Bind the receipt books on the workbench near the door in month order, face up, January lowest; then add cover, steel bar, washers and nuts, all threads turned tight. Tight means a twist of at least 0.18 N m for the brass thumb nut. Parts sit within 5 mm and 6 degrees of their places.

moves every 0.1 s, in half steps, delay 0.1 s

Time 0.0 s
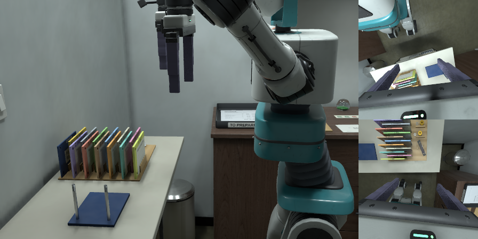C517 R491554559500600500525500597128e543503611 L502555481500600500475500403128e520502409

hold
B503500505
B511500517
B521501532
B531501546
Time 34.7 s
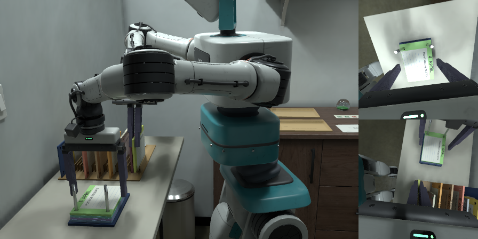C517 R464606507497594466400500510005e461532605 L446622463501600501401501510122e488534404

R498388498e519446502 L502410500501504506500
R492388489499502496500e513456493 L504404499504508511500
R465418460496510489500e494476471 L510406498510516518500
R435452432490518480500e477494448 L511414496514524528500
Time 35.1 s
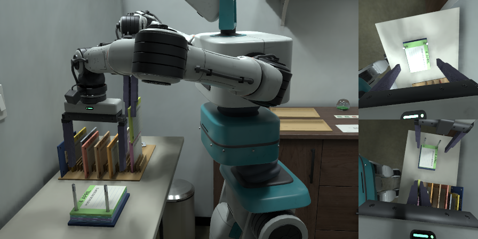C517 R462580505498594465401502512005e465521605 L447600463494600503401494515122e493526401

R419474417489524476500e468510435 L513424495515526532500
R416482413489526476500e466518427 L514432499515526532500
R418482413486528474500e470522427 L513436503515528534500
R423480414484532471500e477522429 L509440506515528534500
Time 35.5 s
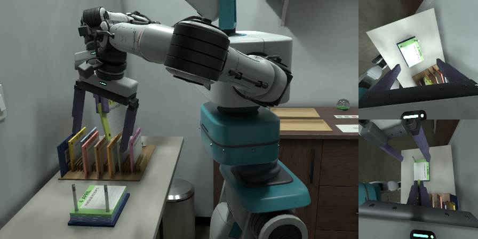C517 R445574487510590457407523528005e458522590 L450583462472594518411467532122e509523389

R443478424483536467500e484522444 L506446511517528531500
R462474436482538465500e490520463 L501448514517528533500
R479474449482538465500e492520481 L498452519515526534500
R491476459483534467500e495516495 L497460523515526532500
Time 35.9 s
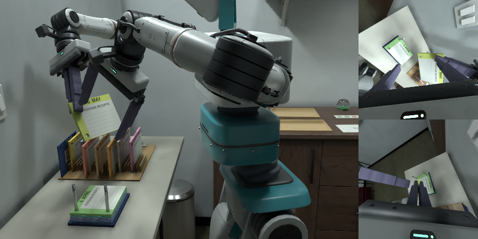C517 R433568471518580442427550546005e454527577 L451570465454581537432441544122e523529380

R495480468486528474500 L490476529514524528500
R498484480490520480500 L482494530510518520500
R500490490494510489500 L479510527506510511500
L480520523
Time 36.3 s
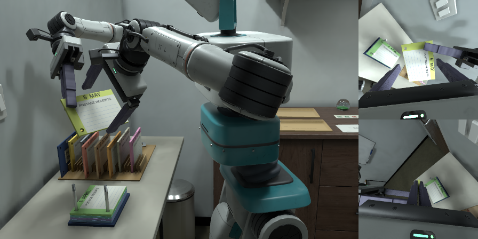C517 R433564465521570431447567552005e454530577 L448566471447568551452426547122e528534377

L488516513
hold
L500500500
hold
hold
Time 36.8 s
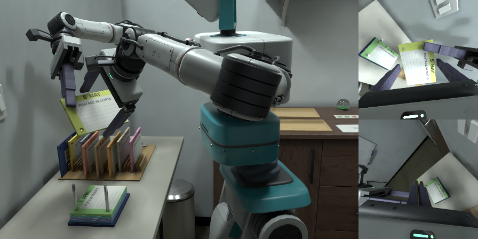C517 R433564465521570431447567552005e454530577 L446569473447567552452426547122e525535378

L498500500
L496498503500500502479
hold
hold
hold
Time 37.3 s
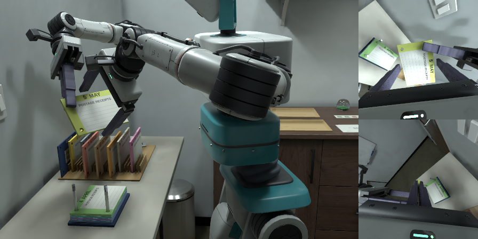C517 R433564465520570431447567552005e454530577 L445569474447567552453425547121e525535378

hold
hold
R502502500500500500521 L500500500500500500496
hold
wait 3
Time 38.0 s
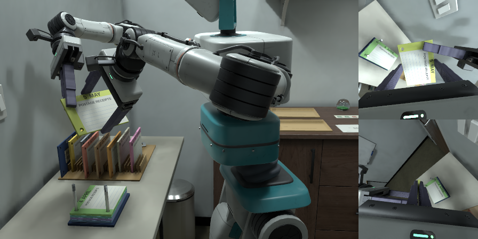C517 R433564465521570431447567552012e454530577 L446569474447567552453426547104e525535378

hold
R498496502 L502502498
R494482518 L506516491499496496500
R487470537 L511534483496492489500
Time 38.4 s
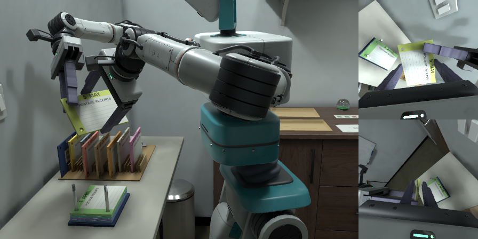C517 R433564465521570431447567552026e454530577 L446569473447567552453426547104e525535378

R484480569508492507500 L505542485490484480500
R481504596517480513500e509486531 L497546486486476470500
R477532615525472519500e509488533 L495548485482470465500
R479552621528468525500e507496533 L497550484482470463500
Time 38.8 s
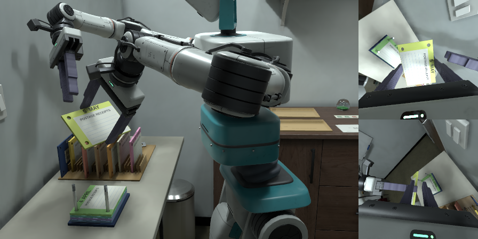C517 R430561480521575437440561552026e455527583 L446578470452578541437437545104e520533380

R479562623530464526500e509500535 L497550484482470463500e438468544
R477562625532464526500e512498536 L499548484482470463500
R477560625532464526500e512500538 L499546484482468463500
R477558623530464526500e513504542 L499546486482470465500
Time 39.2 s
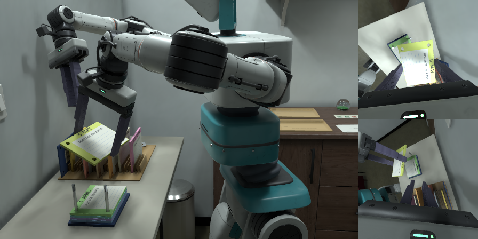C517 R425573507518590461418536544026e457527592 L446589466470593520413465534104e506526390

R475558624530466524500e516504546 L499548488483472467500
R475558622532466524500e520504547 L500548490485474468500
R474558618530468524500e522508548 L500550492489480478500
R477560605527470523500e522514548 L501548494493490487500
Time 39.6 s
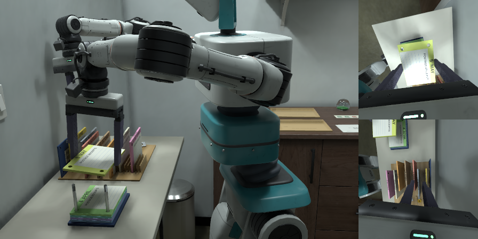C517 R419586535507599486404510525026e461528603 L446600464494600503401494515104e494525401

R486560568517480515500e513518532 L502528498497496496500
R494558530508492507500
R498536509
hold
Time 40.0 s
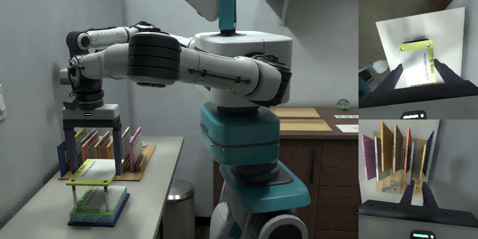C517 R416600551496600500401496510026e465532611 L446607463500600500401500510104e491528404

R500500500502500500500
hold
R500502500 L500502500
R500520500 L500516500500500498500
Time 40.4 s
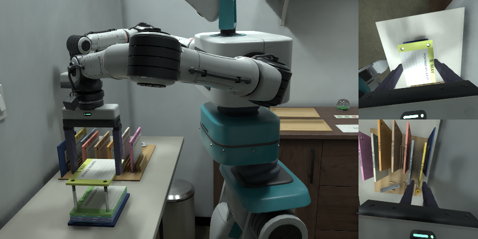C517 R415601551496600501401496510026e464533610 L446606463499600500401500510104e491527403

R498540498 L500534500
R496550499 L500556500
R498548500 L500570500
R500528500 L502564498
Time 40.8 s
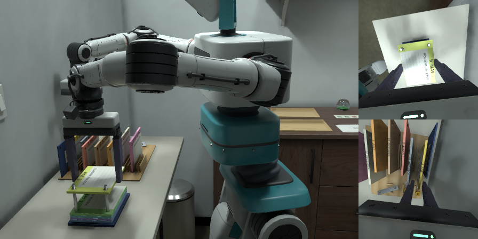C517 R415608551496600501401496510026e463536610 L446614463501600500401501510104e489531404

R500508500500498502474 L500546500500500502518
R500500500 L500522500
L500506500500500500500
L500500500
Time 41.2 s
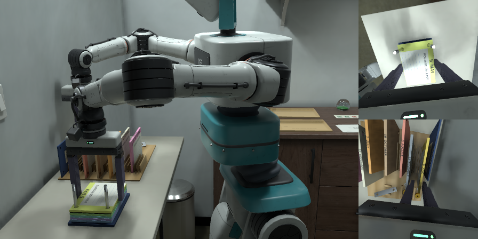C517 R415612551495600501400495509026e463538610 L446624463500600500401500510104e488537404

hold
hold
R500496500 L500496500
R502476500 L500482500e502484502
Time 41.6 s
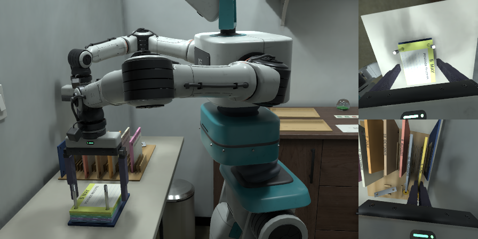C517 R415612551495600501401495509005e463538610 L446624463500600500401500510122e488537404

R502452500e504476499 L500462500
R504426499e506466499 L500442500
R504406499e508462498 L500426500
R504392499e509458496 L501414504504506507500
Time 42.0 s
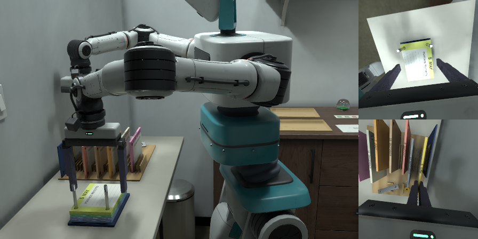C517 R415605551495600501400495509005e464533610 L446618463500600500401500510122e489532404

R511392492497504496500e505456487 L502406508507514515500
R531414461493514485500 L504416511511522522500
R550444428488524474500 L503432516514526528500
R560466408485532468500 L504444518517528531500
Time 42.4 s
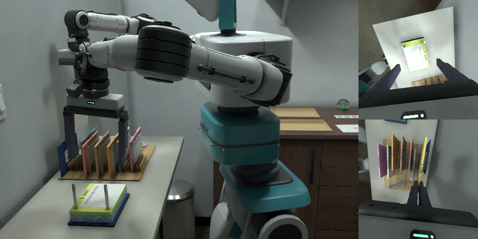C517 R419580548500600498401500514005e465524607 L446597464489599506403488520122e496525399

R565480400482534465500e481498459 L504448518517530531500
R566482398480534463500e484502464 L506450519517530531500
R566482398480536463500e486508472 L504450520517528531500
R566482396482536463500e487512476 L506450519516528529500
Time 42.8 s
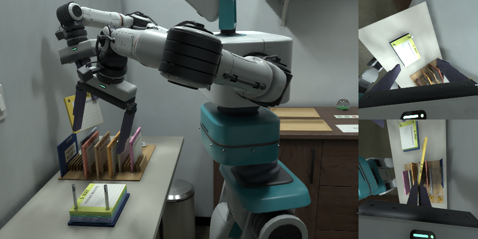C517 R431574529521597485409525533005e461523597 L447586468471593520413465536122e508526389

R562480397482534465500e488516480 L506450519516528529500
R557480404481532467500e489518488 L508452519517528531500
R553482413481530469500e493516495 L506454519516528529500
R543484432486524474500 L500470527514524526500
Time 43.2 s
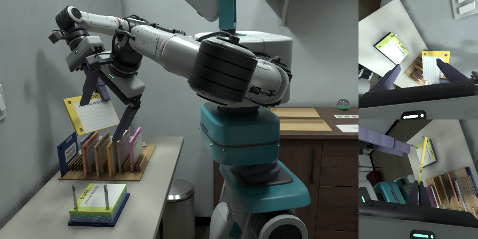C517 R447570503541583462434555551005e458526593 L449574473455579542437438548122e519530381

R529490451490518482500 L490490531510518520500
R513496475494510491500 L483508528506510509500
R505498493 L482518522
L490514512
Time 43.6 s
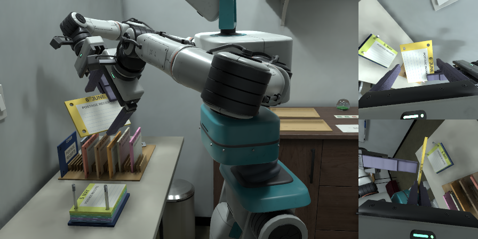C517 R454567492546574450451568555005e457529592 L447570479451568554454427550122e521534380

R498500500
hold
L500502500
L500502500500500500479
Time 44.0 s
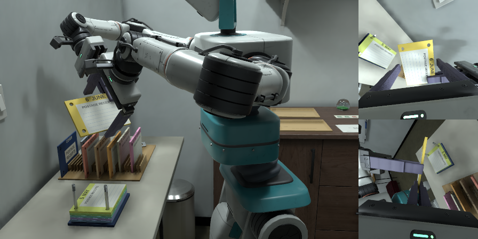C517 R454567492546574450451568555005e457529592 L446572480451568554454427550122e519534380

hold
hold
hold
hold
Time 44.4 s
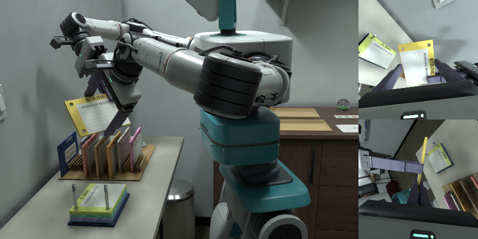C517 R454567492546574450451568555005e457529592 L446572480451568554454427550104e519535380

hold
R500500500500500500521 L500500500500500500496
hold
hold
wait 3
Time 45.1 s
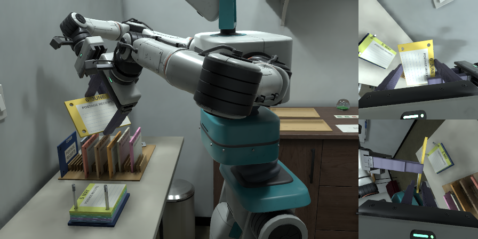C517 R454567492546574450451568555024e457529592 L446572480451568554454427550104e519535380

R498496502 L500502498
R490484512 L504514489497496496500
R480472523498498502500 L510530479494490489500
R476484532501490512500 L505538474490480480500
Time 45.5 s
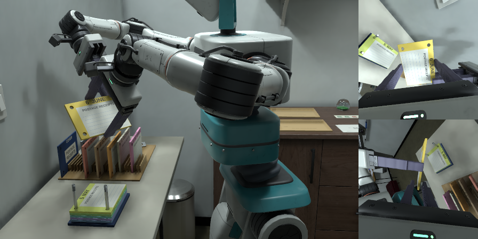C517 R452565494546574450450568554026e457528592 L447575478451570552451428550104e520535380

R475506536501482526500 L497542474486472470500e466470522
R482534532502476536500 L495544475482470465500e452464533
R489556527501472543500e508496521 L497542476482468465500
R490564522501470545500e509498523 L497542474482466465500
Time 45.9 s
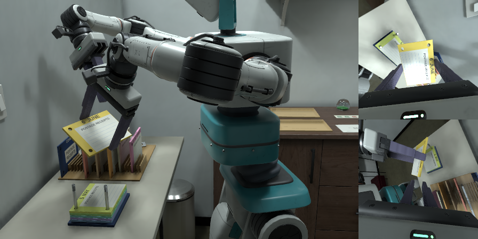C517 R448569501536583457429554545026e458527595 L446584473460585534427448544104e513530384

R492566522503470544500e509502525 L497542474480466465500
R492564522503470544500 L499542476480468465500
R490564521501470545500 L499542476482468465500
R490568519501470543500 L499542476482468465500
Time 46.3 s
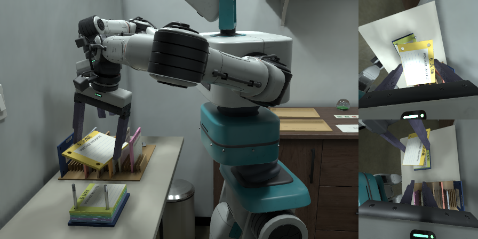C517 R446583506514592464407524526026e460528600 L446594467480597513407477528104e501526394

R492572518502474538500 L500542480483472469500
R494566511501482524500 L501546485489480478500
R499556504501492512500e499516504 L500546492494488489500
R500532500501498504500e501502504 L501530496
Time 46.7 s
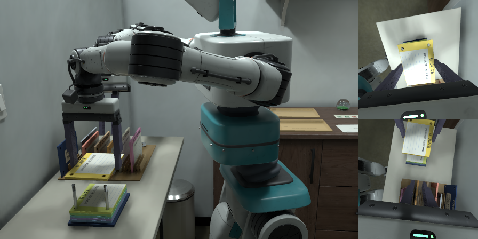C517 R444598509498594466400501510026e462532605 L446604463500600501401500510104e492527403

L500508500500500500500
hold
L500498500
R498504500 L500502500
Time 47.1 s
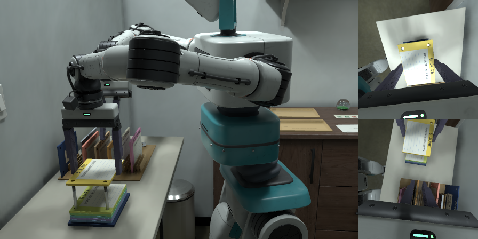C517 R445601509497594466400500509026e462533605 L446606463500600500400500509104e491529403

R500522502 L500514500
R500542502 L500530500
R500550500 L500550500e493514504
R500546500 L500564500
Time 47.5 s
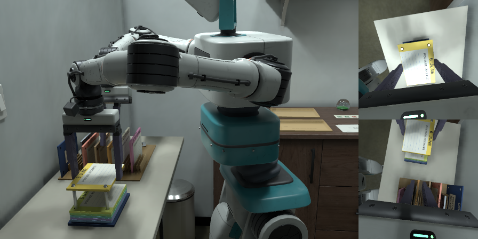C517 R444607509497594466400500509026e461535606 L446611463500600500400500509104e490530403

R500528500 L500558500500502500500
R500510500500500500474 L500544500500500500518
R500500500 L500524500
hold
